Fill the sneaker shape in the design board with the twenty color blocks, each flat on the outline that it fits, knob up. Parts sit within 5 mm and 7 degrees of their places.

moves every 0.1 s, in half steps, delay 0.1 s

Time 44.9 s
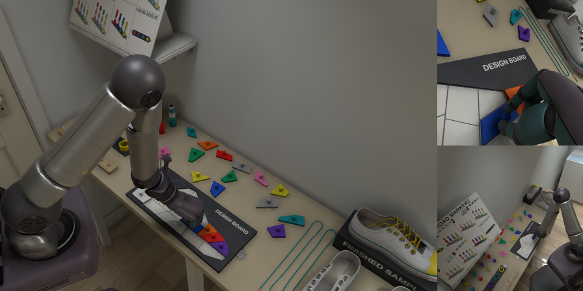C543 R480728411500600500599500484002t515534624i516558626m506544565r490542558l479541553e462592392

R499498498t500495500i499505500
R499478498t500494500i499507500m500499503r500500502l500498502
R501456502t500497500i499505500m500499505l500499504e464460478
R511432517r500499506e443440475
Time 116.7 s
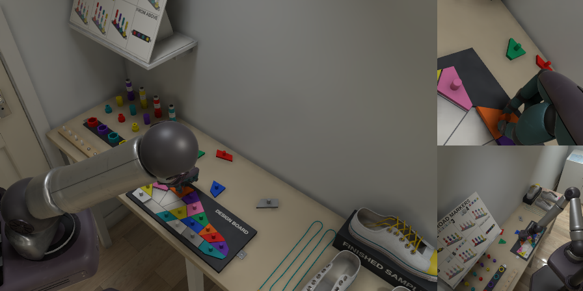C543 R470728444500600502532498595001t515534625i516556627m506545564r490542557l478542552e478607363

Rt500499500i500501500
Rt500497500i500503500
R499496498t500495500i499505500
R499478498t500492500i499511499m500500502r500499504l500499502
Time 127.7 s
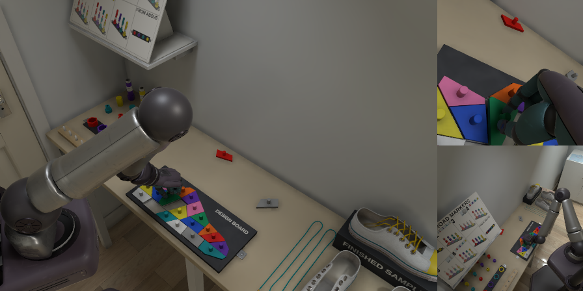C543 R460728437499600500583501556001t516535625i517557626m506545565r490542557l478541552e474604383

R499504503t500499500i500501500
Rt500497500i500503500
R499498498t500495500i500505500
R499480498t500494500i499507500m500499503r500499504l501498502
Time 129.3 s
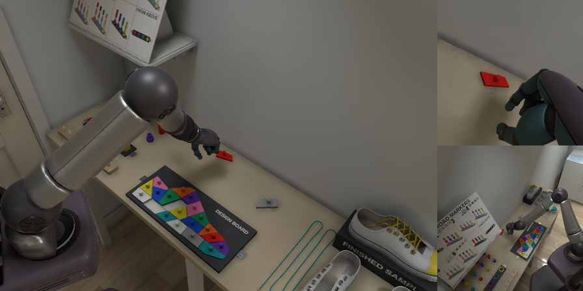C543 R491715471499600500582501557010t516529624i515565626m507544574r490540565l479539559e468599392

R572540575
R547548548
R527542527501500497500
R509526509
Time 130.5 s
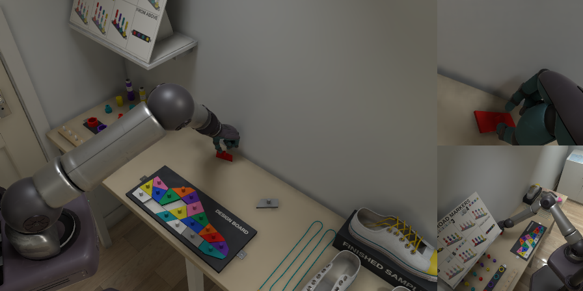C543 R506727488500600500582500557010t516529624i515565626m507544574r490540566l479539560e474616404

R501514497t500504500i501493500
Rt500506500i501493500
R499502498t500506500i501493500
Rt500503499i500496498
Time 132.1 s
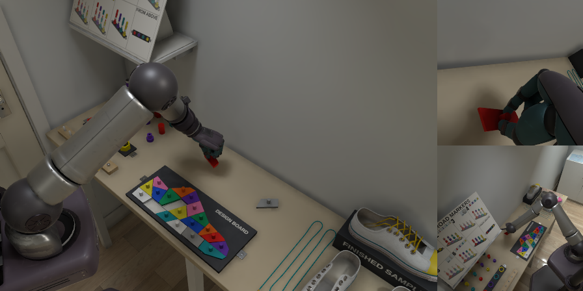C543 R493719470500600501600500493001t515535624i516557626m507544566r491540558l479540553e465604407

R445498423498586501500
R444500421498586501500
R444500421498586501500
R444500421498588501500
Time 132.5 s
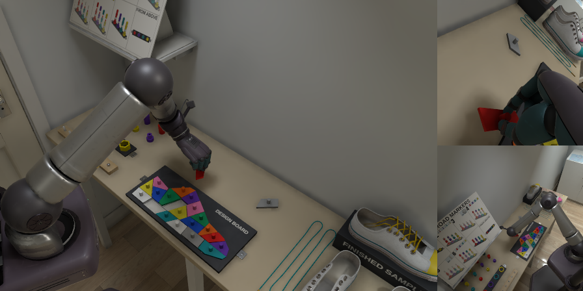C543 R484719456500600501582500442001t515535624i516557626m507544565r490541558l478541552e463603409

R445500423498588501500
R445500423498588501500
R446502422498586501500
R451510426499578503500
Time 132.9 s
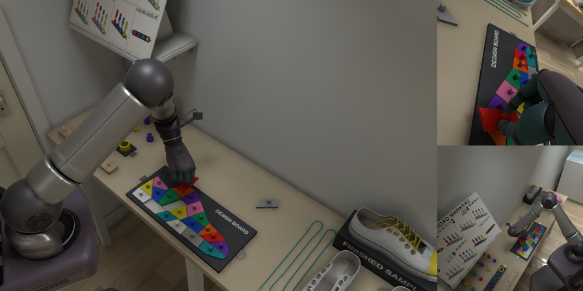C543 R474719443501600500540500408001t515535624i516557626m507544565r490541558l478541552e464603407

R456520437499568503500
R468532456501548502500
R482534473500530500500
R491524487
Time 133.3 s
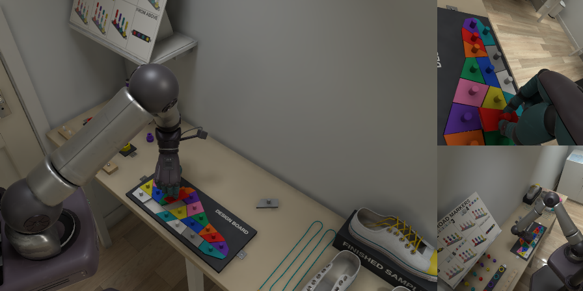C543 R466722431500600500498500400001t515535624i516557626m507544565r490541558l478541552e467604403

R497510495
hold
R499500498
hold
hold
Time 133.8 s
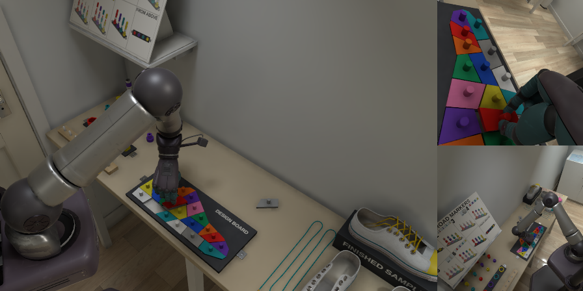C543 R465725430500600500492500400001t515535624i516557626m507544565r490541558l478541552e468606403

R499500498
R501504497500498500500
R501508497
R501512497500498500500
R499512498
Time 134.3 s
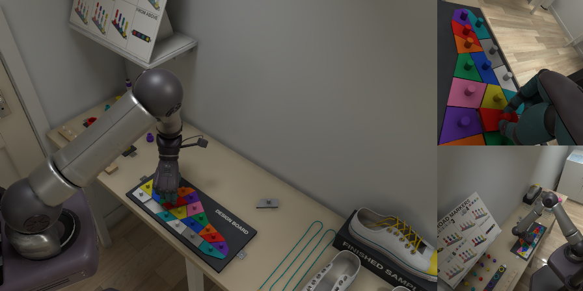C543 R465727430500600500493500400001t515535624i516557626m507544565r490541558l478541552e468606404

R499510498t501507498i501493498r500501500
R499508498t500502499i500497499
Rt500499500i500501500r500499500
Rt500497500i500503500r500499500
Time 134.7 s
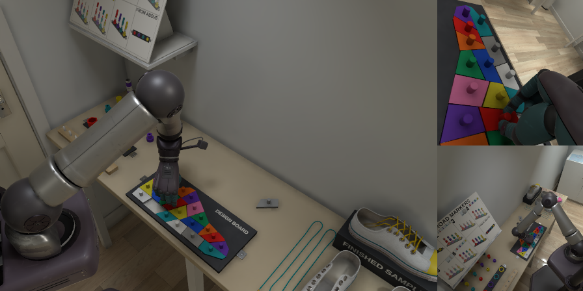C543 R465729430500600500494500400002t515534624i516557626m507544565r490542558l478541552e469608405

R499496498500498500500t500495500i499505500
R501476497t500493500i499508499m500499503r500500502l500500503
R505454497t500497500i499506500m500498504r500499506l500499503
R524430499500490500500i500503500m500500507
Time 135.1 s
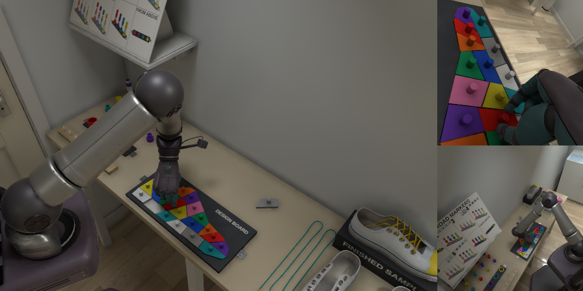C543 R466727430500600499494499400011t514528624i515564625m507544566r490541559l478540554e469607404

R549424500500480500500r500500504l500500502
R589442502500464500500m499501504r500500502l500500502
R623470502500452500500r500500502
R646490504500444500500m500500502r500500502l500500502
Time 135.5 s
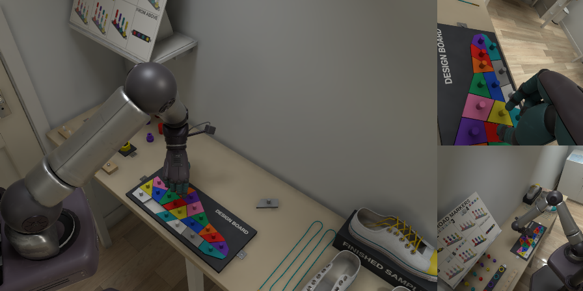C543 R476715431500600500509500400011t515528624i515565626m506544572r490540564l478540557e466600399

R657498503500440500500
R658498502502438499500m500500501
R659500504502438499500l501500501
R659500504501438497500
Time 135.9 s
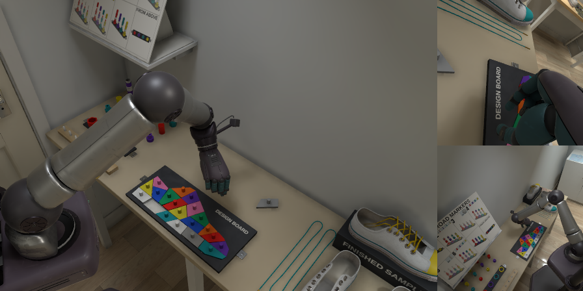C543 R504715432499600500545500411011t515528624i515565626m506544574r490540566l478540558e470602394

R655504504501438497500
R641520504501442497500l500499501
R620538502501452497500
R583548500501466497500
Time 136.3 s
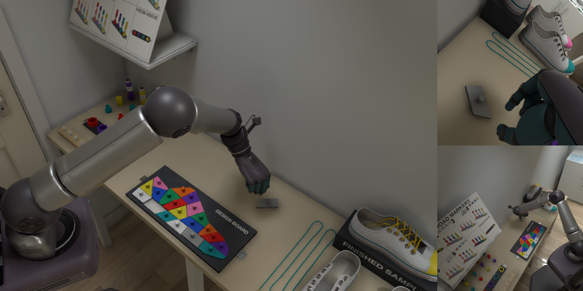C543 R531717433499600499574500433011t515528624i515565626m506543574r490540566l479539559e475608390

R547546500502480499500
R519530502
hold
hold
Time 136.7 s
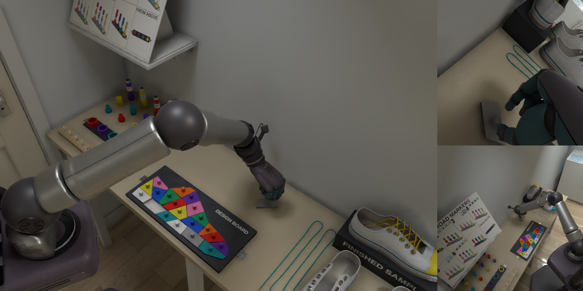C543 R540724433499600500582500442011t515528624i515565626m506543574r490540566l478539560e479615389

hold
R498510496
R498520496
R498528496
R499528498t500505500i500494500
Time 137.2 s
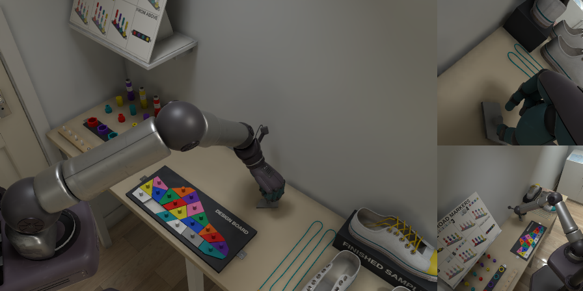C543 R540726433500600500582500442011t515528624i515565626m506543574r490540566l478539560e480616389

R500522500
R500516500t500505500i500493500
Rt501505500i501493500
Rt500504500i501493500
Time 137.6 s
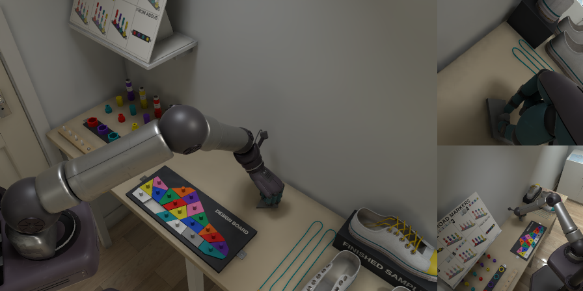C543 R540730433500600500582500442004t515533624i516560626m506544574r490540566l478539560e481619390

Rt500501500i500496499
R496496497t501506498i501493497m500500499r500500499l501500499
R496476497500498500500t501508497i501492496m500500497r500500497l501500497
R492452497499494498500t501511497i502491497
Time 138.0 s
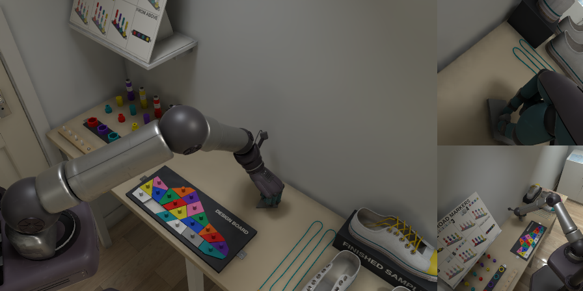C543 R541730433500600500582500442002t515533625i516557627m506544574r490540566l478539560e481619391

R476438497499482498500m500500497r500500497l501500497
R452442498500466500500t501509498m500500497r500500497l501500497
R424462496500444500500i501490497m500500497
R402480494500426500500m500500497r500500497l500500498
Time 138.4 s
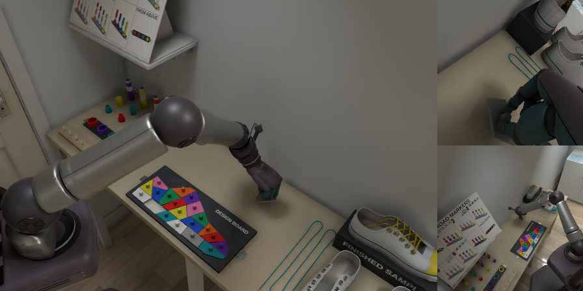C543 R537721433500600500587500451001t515535624i517557626m506544570r490540562l479539556e477610387

R386494493500416500500
R379498492501412502500m500500497r500501498l500501499
R376500491501412502500e473454447
R376502491501412502500e482468438
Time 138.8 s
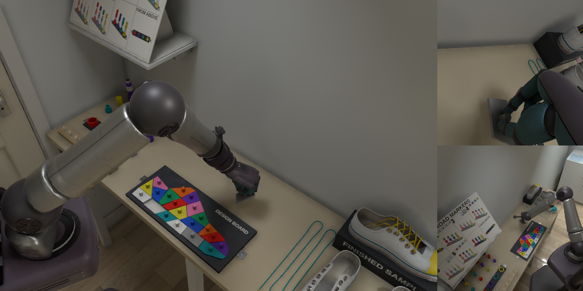C543 R518719432501600500600499498001t515534625i516557626m506544567r490540559l479539554e470597380

R377500493501410502500m500501499r499501499l500501499e490482429
R378500495501410502500e495492424
R380498494501410502500e500502421
R380500494500410500500r500501499e503510422
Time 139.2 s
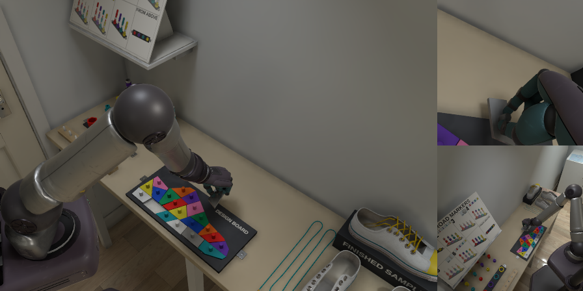C543 R496719431500600500586500551001t515534625i516557626m506545565r490541558l479541553e467593368

R383498495500410500500
R383498495503410501500
R383498495503410501500
R383500495503412501500
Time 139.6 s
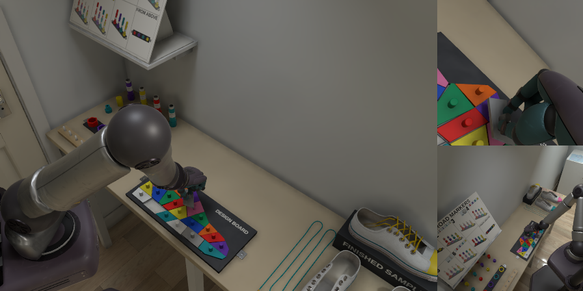C543 R474719430500600499545500589001t515534625i516557626m506545565r490542557l478541552e467594355

R393510497500418500500
R409520497500430500500
R435530500501450502500
R461534498501470502500
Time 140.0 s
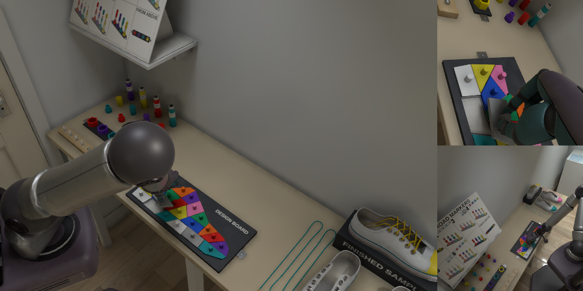C543 R454721429501600500495500600001t515534625i516557626m506545565r490542557l479541552e470598351

R481526498
hold
hold
hold
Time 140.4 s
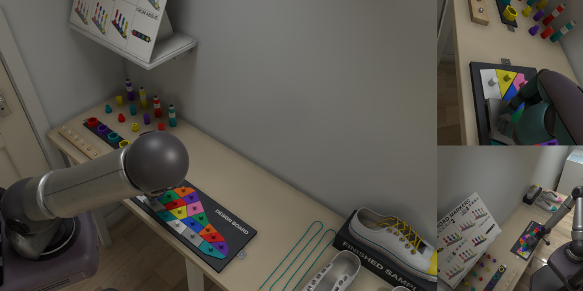C543 R449726429500600500481500598001t515534625i516557626m506545565r490542557l479541552e474603352

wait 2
R500498500
R501498502
hold
R500500500500498500500
hold
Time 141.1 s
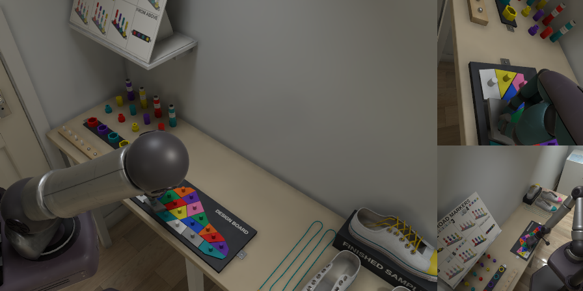C543 R449726430500600500482500598001t515534625i516557626m506545565r490542557l479541552e474603353

hold
hold
R497500499500496500500
R497504499500494500500
R497508499
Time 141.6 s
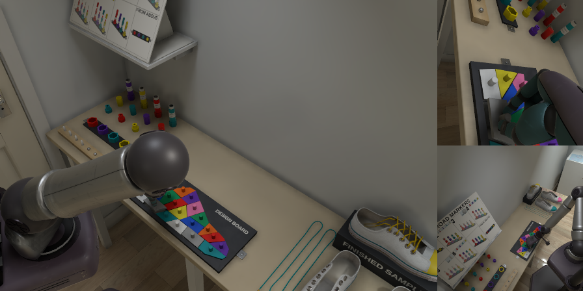C543 R449726429500600500480500598001t515534625i516557626m506545565r490542557l479541552e474604353

R499512498
R499512498
R499510498t501507498i501493498
R497508499500498500500t500502499i500498499
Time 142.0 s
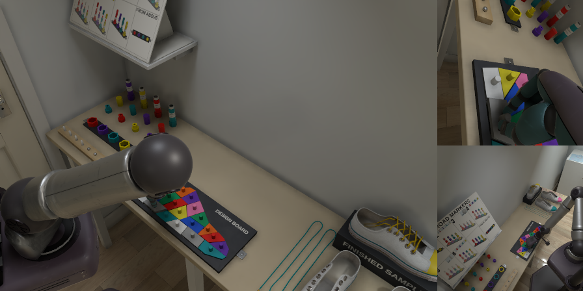C543 R449728429500600500478500598001t515534625i516557626m506545565r490542557l479541552e476606353

Rt500499500i500501500
Rt500497500i500503500
R499496498t500495500i499505500
R499474498t500493500i499509499m500500502r500500503l500498502
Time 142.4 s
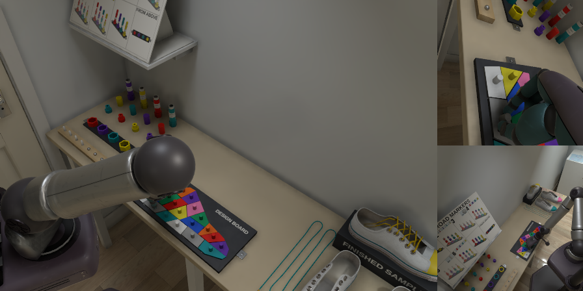C543 R449729429500600500477500597004t515533625i516558626m506545565r490542557l479541552e476607353

R499448498t500496500i499506500m500499507r500499504l501497503
R501414497502498499500t500487500i499514500l500499505
R503392492502496499500t500477500i500523500m500501504
R507378478500486500500t500468499i499532499m500500502r500500502l500500503e398412437
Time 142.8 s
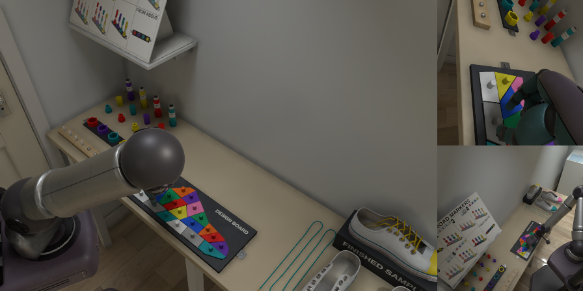C543 R449721429500600500477500597016t515525625i515568626m506544570r490541561l479538556e471599351

R514378461500476500500t501473499i501529498m500500502r500500502l501500502e392426425
R524386445500464500500t501481498i501518498m500499503r500500502
R529402434500456500500t500491498r500500502l500500501
R531436433501454502500r500500502l500500501
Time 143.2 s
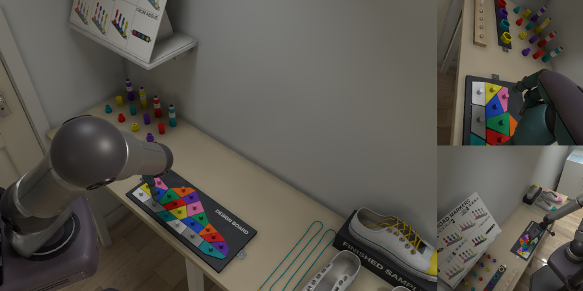C543 R452699424501600500465500594068t515491624i515604624m506544573r490541563l479539559e452585338

R529472438501456502500
R521502453499468503500i500502499r500500502
R514516470498480501500
R506514486498490501500
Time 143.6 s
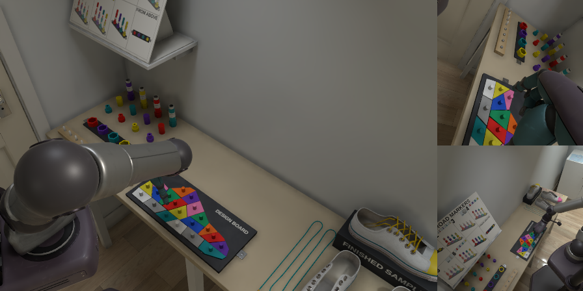C543 R457692413500600501442499581071t515488623i515603625m506544575r490541565l479539560e447587329

hold
hold
hold
hold
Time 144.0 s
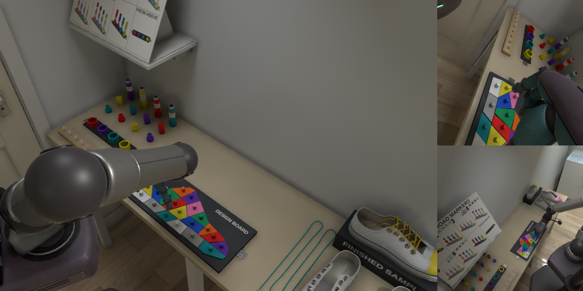C543 R458694411500600500438500579070t515488623i515601625m506544575r490541566l479539560e449589328

hold
hold
hold
hold
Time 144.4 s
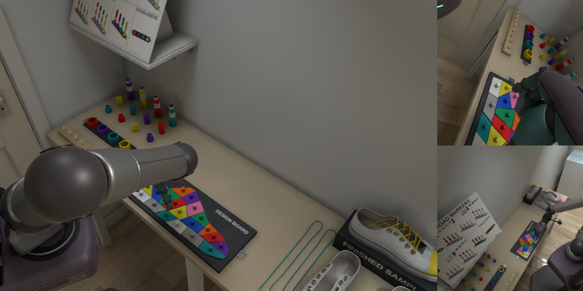C543 R458694411500600500438500579070t515488623i515601625m506544575r490541566l479539560e449588328

R497500499
hold
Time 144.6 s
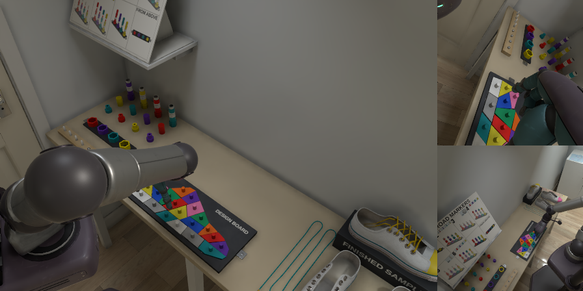C543 R458694411500600500438500579070t515488623i515601625m506544575r490541566l479539560e449588328

hold
hold
hold
hold
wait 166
done
